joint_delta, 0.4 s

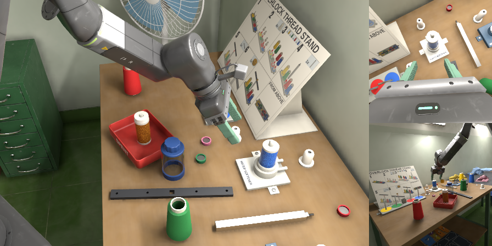R joints 14 44 90 -47 31 -94, 614 -268 136, 27 -45 -85, -88 -48 -2, 70. Torso joints 476. Base. Camera 75 -550 703, 57 46 -68, 63 -78 -1

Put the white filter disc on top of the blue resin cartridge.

R437435672174462832500 B500500500
